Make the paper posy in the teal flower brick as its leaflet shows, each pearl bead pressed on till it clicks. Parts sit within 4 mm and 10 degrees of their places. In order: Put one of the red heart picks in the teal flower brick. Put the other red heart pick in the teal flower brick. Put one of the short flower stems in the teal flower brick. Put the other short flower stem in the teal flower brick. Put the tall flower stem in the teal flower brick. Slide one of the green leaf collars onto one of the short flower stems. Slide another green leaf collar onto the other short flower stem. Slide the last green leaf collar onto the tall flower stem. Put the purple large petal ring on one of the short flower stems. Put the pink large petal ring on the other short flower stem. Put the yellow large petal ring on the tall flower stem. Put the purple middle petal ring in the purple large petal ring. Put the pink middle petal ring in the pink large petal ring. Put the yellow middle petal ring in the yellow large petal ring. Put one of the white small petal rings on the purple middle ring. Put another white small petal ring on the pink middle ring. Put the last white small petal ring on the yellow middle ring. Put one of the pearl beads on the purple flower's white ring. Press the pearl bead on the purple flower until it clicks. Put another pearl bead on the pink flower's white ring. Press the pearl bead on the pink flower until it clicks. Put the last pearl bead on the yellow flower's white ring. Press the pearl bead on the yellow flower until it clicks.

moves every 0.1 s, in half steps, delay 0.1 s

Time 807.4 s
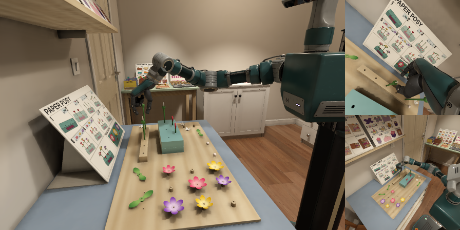C519 R464558438500600500402500480015t515525624i515568626m507543574r490540566l479539559e547538495

hold
R504514498
R505530499
R504534500
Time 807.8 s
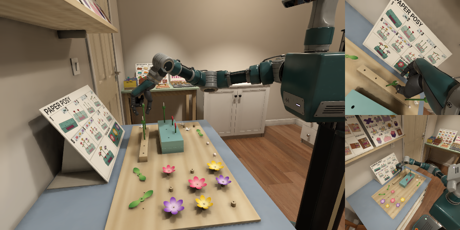C519 R464559438500600500402500480015t515525624i515568626m507543574r490540566l479539559e547538495

R503526499
R501522498
R501518498
R501512498
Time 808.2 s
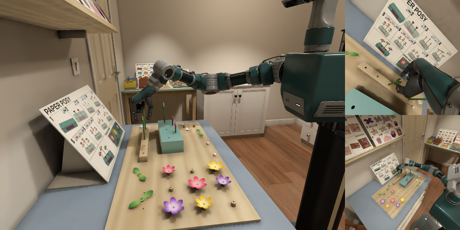C519 R464566438500600500402500480015t515525624i515568626m507543574r490540566l479539559e548542496

R502508497
hold
hold
Rt500503500i500496500
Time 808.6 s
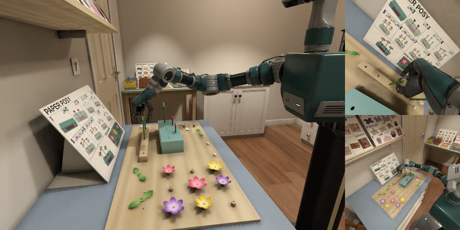C519 R464568438500600500402500480015t515525624i515568626m507543574r490540566l479539559e549543496

R503498499t500505500i500494500
Ri500494500
Rt500504500i501494500
Rt500503500i501494500
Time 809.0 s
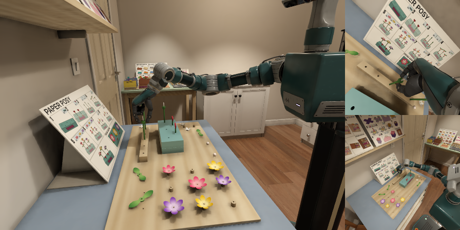C519 R464567438500600500402500480008t515530624i515563626m507543574r490540566l479539559e549543496

Rt500503500i501494500
Rt501500500i500498499
Rt501505499i501495498
Rt501510497i501491496m500500497r500500497l500500498
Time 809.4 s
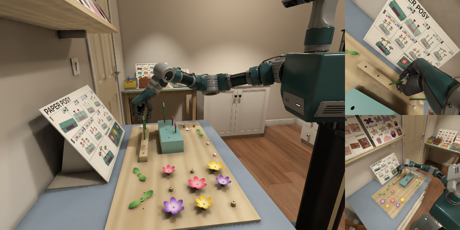C519 R464567438500600500402500480006t515530625i516559626m507543574r490540566l479539559e549543496

Rt501512496i502489496
Rm500500497r500500497l501500497
Rm500500497r500500497
Rt500511497m500500497l501501498
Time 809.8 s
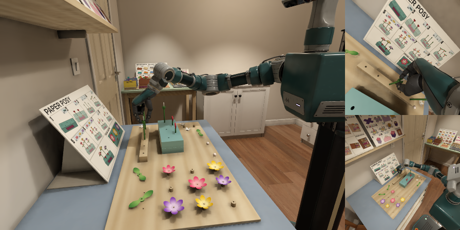C519 R464567438500600500402500480004t516532624i516558625m507544570r490540563l479539557e549543496

Rm500500497r500500497l500500498
hold
R502496497t501511497m500500497r500501497l500500498
R502486497
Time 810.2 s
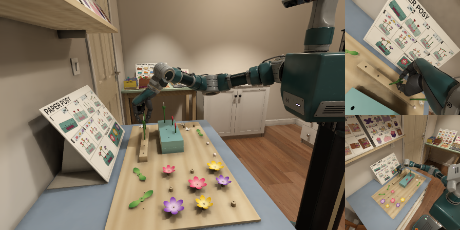C519 R464567438500600500402500480004t515532624i516558625m507544567r490540560l479539554e549543496

R501472498m500500497r500501498l500501498
R501460498
R504454498
R514454492500496500500m500501499r500501499l500501499
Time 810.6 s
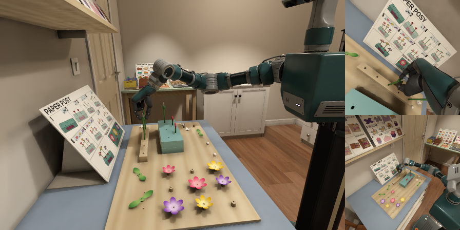C519 R464561438500600500402500480004t515532624i516558625m507544564r490541557l478540552e547539495

R527456486500492500500
R547456477500488500500e503482514
R565456469500486500500r499501499l500501499
R574462466500484500500
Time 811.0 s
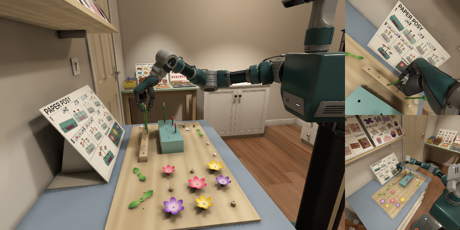C519 R471552435500600500403500474004t515532624i516558625m507545563r490542556l478541551e548536498

R576468464500484500500
R569480467501484498500
R560488471501484498500
R544500477499484497500
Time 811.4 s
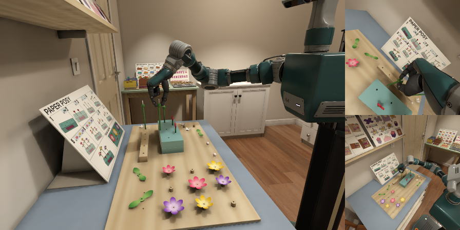C519 R486547428499600500407500463004t515532624i516558625m507545563r489542556l478542551e549536500

R531506484498486499500
R517506491
hold
hold
